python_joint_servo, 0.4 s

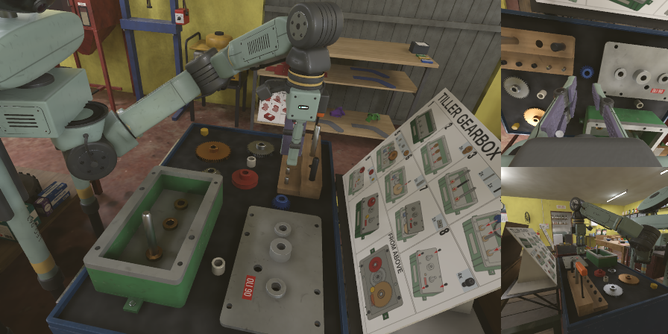R joints -30 115 67 80 66 116 127, 702 -129 146, -1 0 -100, -14 -99 0, 27. Torso joints 600. Base. Camera 558 -651 480, 9 81 -58, 100 -7 6
arm.servo_j([-0.526, 2.011, 1.162, 1.397, 1.156, 2.019, 2.219])
arm.gripper.move(0.027)
torso.move(0.600)
base.move(0.000, 0.000, 0.000)

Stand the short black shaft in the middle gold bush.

arm.servo_j([-0.492, 2.003, 1.247, 1.186, 1.259, 2.013, 2.460])
